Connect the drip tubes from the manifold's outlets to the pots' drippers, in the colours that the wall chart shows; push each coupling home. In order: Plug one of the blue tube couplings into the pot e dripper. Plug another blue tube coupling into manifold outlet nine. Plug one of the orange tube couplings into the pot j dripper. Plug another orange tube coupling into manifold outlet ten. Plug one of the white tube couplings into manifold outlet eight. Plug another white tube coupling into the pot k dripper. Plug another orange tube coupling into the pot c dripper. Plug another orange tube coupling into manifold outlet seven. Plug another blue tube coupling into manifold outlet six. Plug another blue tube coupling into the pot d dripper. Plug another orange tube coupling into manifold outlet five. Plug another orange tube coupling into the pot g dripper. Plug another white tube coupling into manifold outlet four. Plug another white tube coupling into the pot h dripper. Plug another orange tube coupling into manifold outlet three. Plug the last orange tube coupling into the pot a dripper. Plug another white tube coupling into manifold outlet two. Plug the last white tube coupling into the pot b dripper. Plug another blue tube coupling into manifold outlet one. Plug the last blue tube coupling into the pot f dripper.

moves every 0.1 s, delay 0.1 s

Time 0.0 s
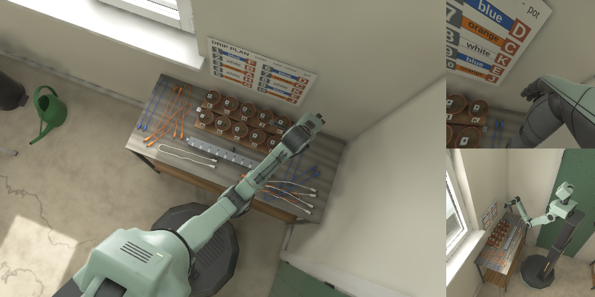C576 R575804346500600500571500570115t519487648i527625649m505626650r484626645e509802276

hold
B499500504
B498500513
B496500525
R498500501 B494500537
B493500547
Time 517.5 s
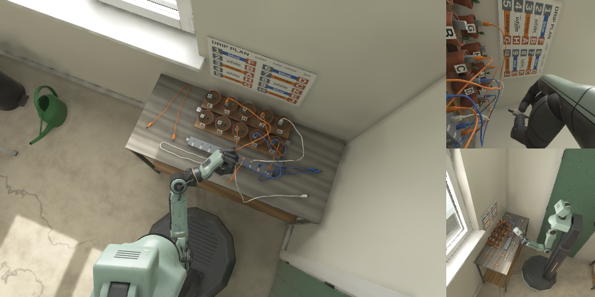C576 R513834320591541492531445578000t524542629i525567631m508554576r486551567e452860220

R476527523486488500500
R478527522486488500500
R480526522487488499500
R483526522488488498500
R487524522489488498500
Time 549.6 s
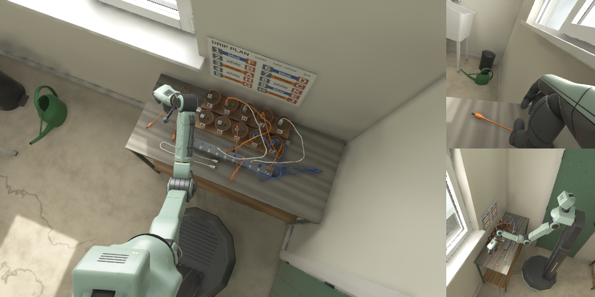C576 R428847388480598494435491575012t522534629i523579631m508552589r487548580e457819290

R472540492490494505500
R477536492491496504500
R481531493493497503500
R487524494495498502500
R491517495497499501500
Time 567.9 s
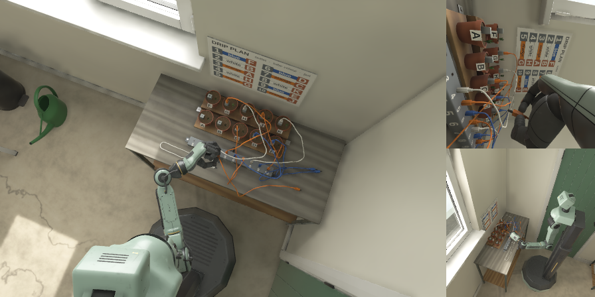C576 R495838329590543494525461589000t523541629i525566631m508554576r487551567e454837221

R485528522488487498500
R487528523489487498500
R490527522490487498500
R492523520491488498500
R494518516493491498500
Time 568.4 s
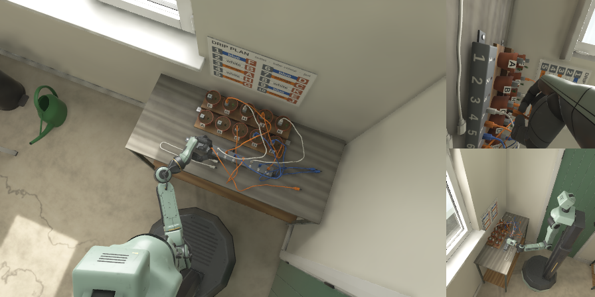C576 R487854342593537507500482598000t523541629i525566631m508554576r487551567e453837223

R496513512495493499500
R498508508497495499500
R499503503
Rt501507497i501493496m500500499
R500500500500500501500t501505498i500496498
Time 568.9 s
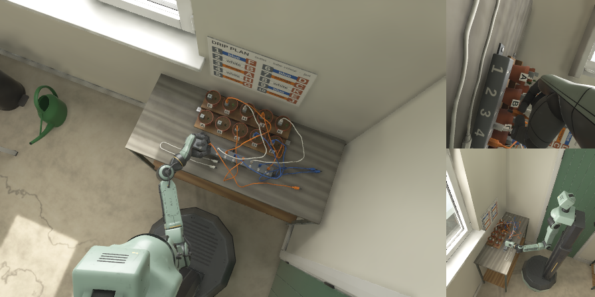C576 R485860348593535514489491599000t523541629i525566631m508554576r487551567e453838225

hold
hold
hold
R502504500
R503508500
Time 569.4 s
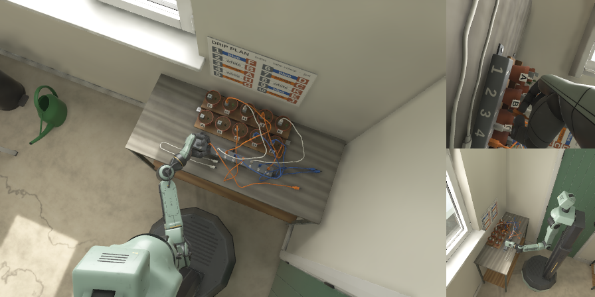C576 R485860348592536514489490599001t523541629i524567631m508554575r487551567e453838225

R503510500
R502510500
R501508500
R500507499
hold
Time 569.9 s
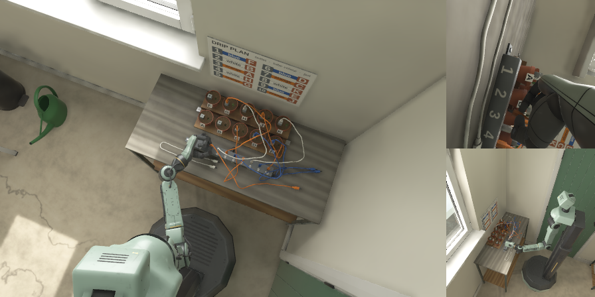C576 R486865348592536514489490599001t523541629i524567631m508554575r487551567e453838225

Ri501494497m500500501
Rt501506497i501493496
Rt501507497
R500502500t502508497i502492496
Rt502509496i502491495
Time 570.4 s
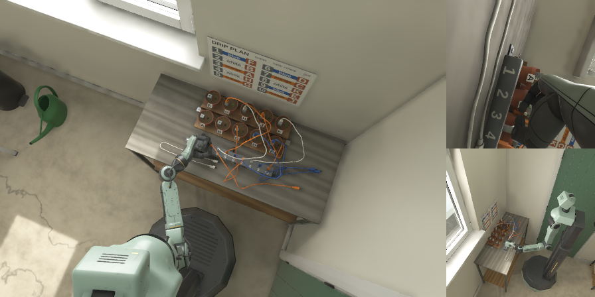C576 R486865348592536514489490599000t523541628i525567631m508554576r487551567e453838225

Rt502510496i502490495
hold
R500502500499500500500
R499498500497500499500
R496493500496498497500
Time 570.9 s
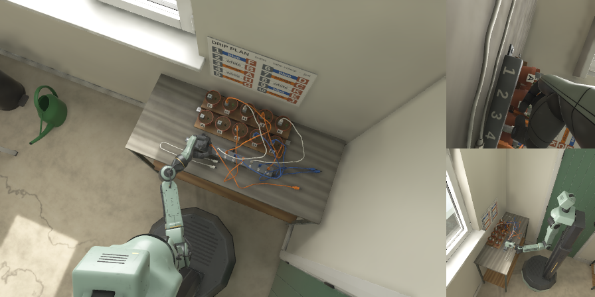C576 R486865348592536514489491599000t523542628i525567631m508554576r487551567e453838225

R496492500497498497500t501508497i501492496m500500499
Rt501505498i501495497
Rt501504498
R500500500
hold
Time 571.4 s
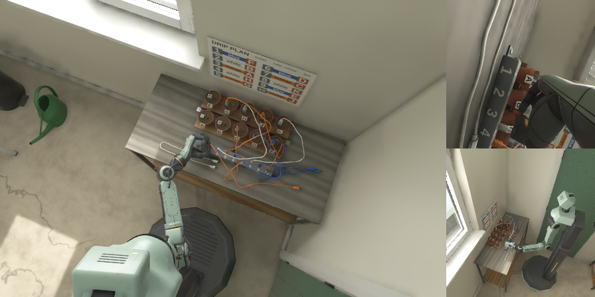C576 R485863348593533514487495599000t523541629i525567631m508554575r487551567e453838225

Rm500500501
R500502500499500500500
R501504501498500499500
R501506501498500499500
R500507500
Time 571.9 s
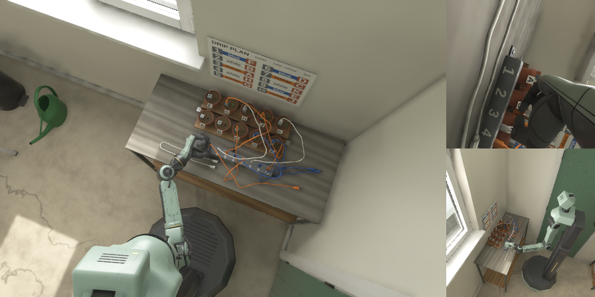C576 R485865348594533513487497599001t524541629i525567631m508554576r487551567e453838226

R500505500
hold
Rt501506498
Rt501507497i501494497
Rt501508496i501492496
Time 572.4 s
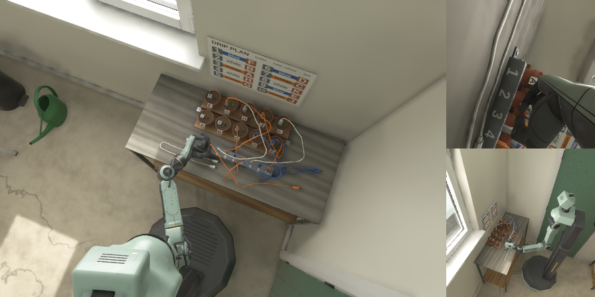C576 R485866348594533513487498599001t523541629i525567631m508554576r487551567e453838226

Rt501509496i501491495
Rt502516492i503485491m500499501r500500502
Rt504524486i505478485
Rt504525485i505477483r500500501
Rt504525485i505476483m500500499r500500499
R500502500
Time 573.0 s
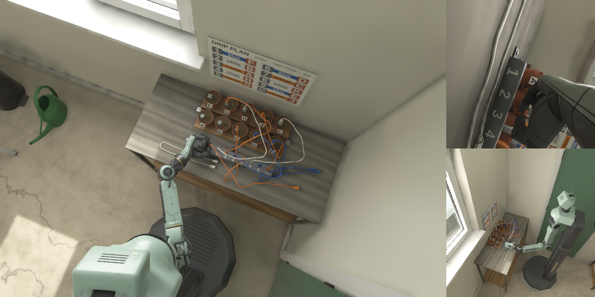C576 R485866348594533513487498599000t523542628i525566631m508553577r487551569e453838226

R500504500
R500507499
R501511498
R501513498
R501515498
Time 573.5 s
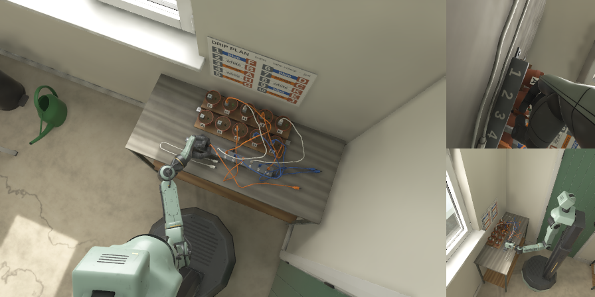C576 R485868348594532514487497599000t522542628i525567631m508554576r487551568e453838226

R501514498
hold
hold
R501506499
R500503501t504519490i504481488
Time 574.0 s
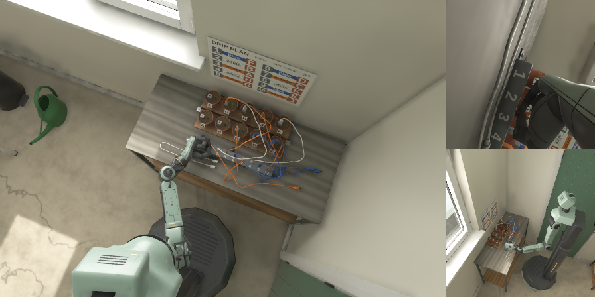C576 R485869348593533514487497599000t521543628i525567631m508554576r487551568e453838226

Rt501507497i501493496
Rt499500500i500501500
Rt500499500
Ri500501500
Rt501499500i500501500
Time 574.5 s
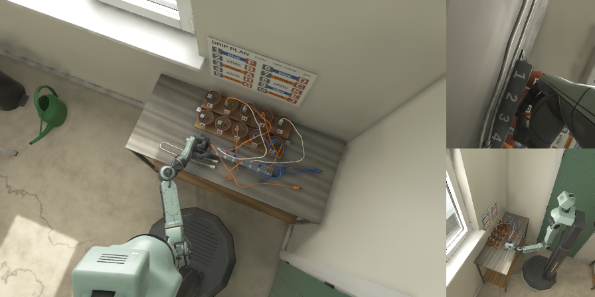C576 R485869348593533513487497599001t520541629i524568632m508554576r487551568e453838226

Rt501497500i500503500
Rt501493499i499509499m500499504r500499503
Rt502493500m500499508r500499506
Rt501497500i499505499m500498509r500499506
R499499500t501499501i500502500m500500507r500499507
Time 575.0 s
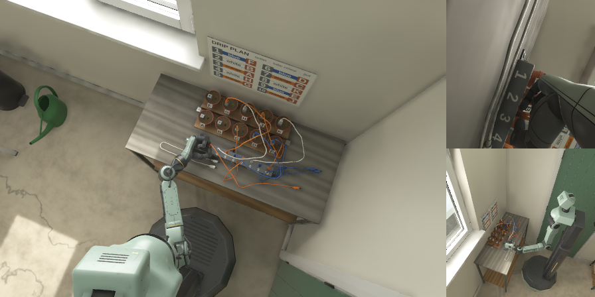C576 R485870348594533513487498599011t522534628i524577631m508552582r487550572e453838227

R496497499i500502500m500500506r500499506
R492495499r500499505
R487492498
R485488498
R486488498
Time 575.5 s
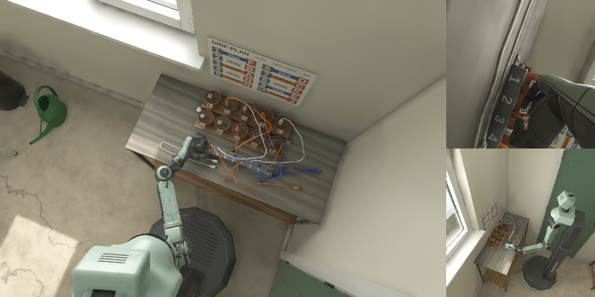C576 R481867347594533513487498599012t522534629i523579631m508552589r487549579e453838226

R489491499
R494495500
R498498500
hold
hold
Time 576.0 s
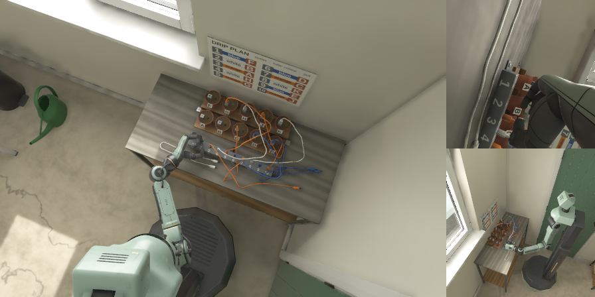C576 R477863347594533513487498599012t522534629i523579631m508552589r487549580e453838227

R500496500502502501500
R499491501505504501500
R499487501508507502500
R500485501510509503500
R501482501512511503500
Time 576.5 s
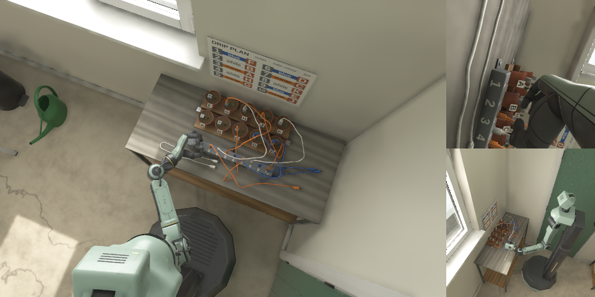C576 R477859347593534509495488599012t522534629i523579631m508552589r487549580e452838229

R504481500513512502500
R506483499513512502500
R508484498513512502500
R511485497513512502500
R513486498513512502500
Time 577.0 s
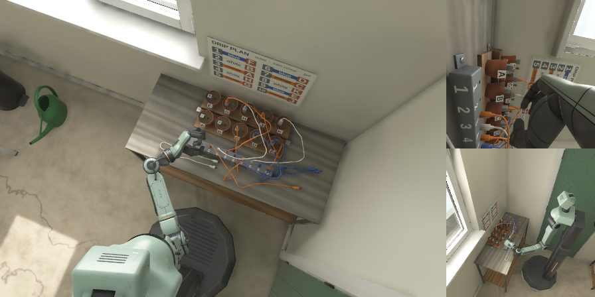C576 R480850346592539497518464592012t522534629i523579631m508552589r487549580e450838235

R515488498513511502500
R517489497513512502500
R519489496513512502500
R521490496513512502500
R522492496513512502500
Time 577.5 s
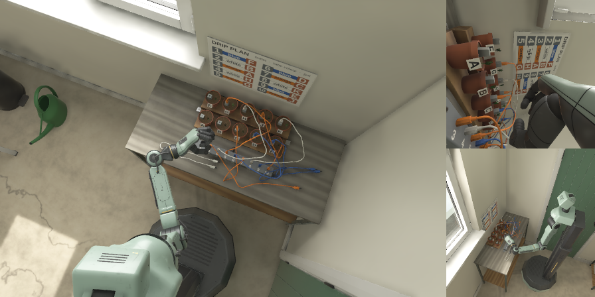C576 R489843344588545488539444573012t522534629i523579631m508552589r487549580e449837242

R522493496513512502500
R524494496513512502500
R525494496512513502500
R526495495512513502500
R526496495513512502500
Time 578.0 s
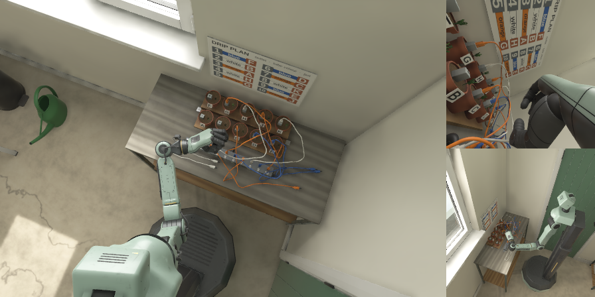C576 R502840341582553479556431546012t522534629i523579631m508552589r487549580e449836249

R527497494513512502500
R527497494512512502500
R527498493512512501500
R528499493513513501500
R528500492513513502500
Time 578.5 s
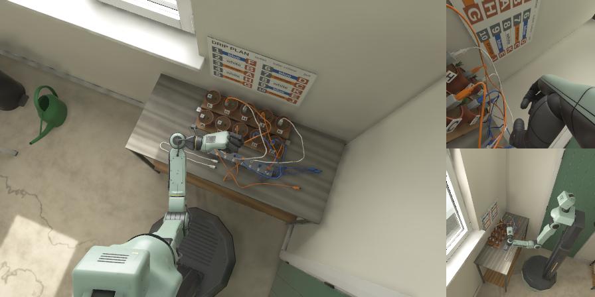C576 R517839337575562475566426514012t522534629i523579631m508552589r487549580e452834257

R528500492512512501500
R528501492512512501500
R528502491513512501500
R528503490513512501500
R528503490512513501500
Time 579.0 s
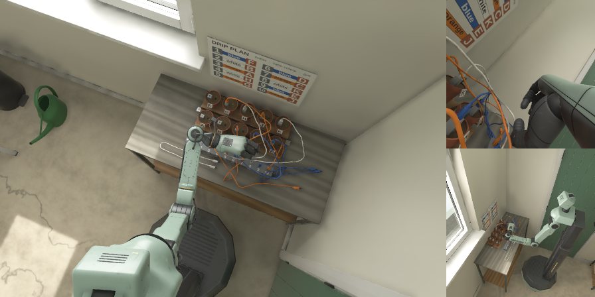C576 R533840332567570475567429479012t522534629i523579631m508552589r487549580e457832264

R527503490512513501500
R527504489513513501500
R527506489513512501500
R526507488512512501500
R525507487512513500500
